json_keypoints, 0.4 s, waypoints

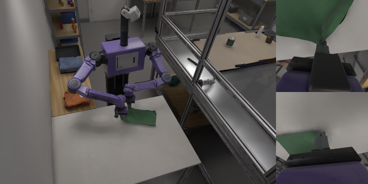R 448 -154 51, 7 12 -99, -50 -85 -14, 2. L 349 -54 47, 3 5 -100, -50 -87 -6, 3. Base. Camera 1357 -528 1329, -63 34 -70, 41 91 7
{"right": {"points": [439.6, -168.3, 169.6, 454.0, -144.2, 52.4, 442.7, -163.4, 49.2]}, "left": {"points": [345.0, -60.1, 167.1, 343.0, -63.7, 46.6, 354.6, -43.6, 48.0]}, "base": [0.0, 0.0, 0.000]}

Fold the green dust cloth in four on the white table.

{"right": {"points": [459.3, -135.1, 210.4, 472.1, -112.8, 92.5, 459.5, -134.5, 89.8]}, "left": {"points": [359.1, -36.8, 194.8, 354.3, -44.9, 74.6, 365.9, -24.7, 75.0]}}
